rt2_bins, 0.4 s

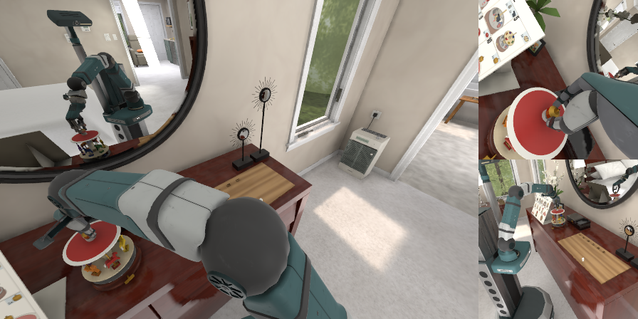R 295 604 215, 0 0 -100, 39 92 0, 11, tips 12 29 125, 17 65 126, 6 45 69. Base. Camera 27 174 675, 80 0 -60, 0 -100 0

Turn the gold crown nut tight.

0 128 128 128 128 128 128 209 126 118 129 127 138 129 128 128 128 128 128 128
